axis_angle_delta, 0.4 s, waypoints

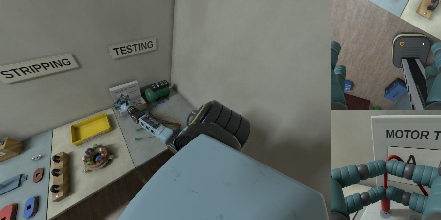R 672 -356 125, 99 -16 1, -16 -99 -1, 0, tips 19 -5 108, 19 7 108, -19 7 107, -19 -7 107. L 474 309 291, 0 0 -100, 0 -100 0, 112, tips 19 66 131, 19 -66 131, -19 -66 131, -19 66 131. Base. Head -57 49. Camera 96 -64 663, 36 -55 -76, -84 -55 0

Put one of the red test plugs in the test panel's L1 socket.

right position: -0.1 0.0 -0.4; rotation: -0.08 0.99 0.14 0.1; thumb: 0.0 0.8 -0.6; index: 0.0 -1.3 -1.0; middle: 0.0 -1.0 -0.9; ring: 0.0 1.0 -0.9
left position: 0.0 0.0 0.0
base: 0.0 0.0 0.0
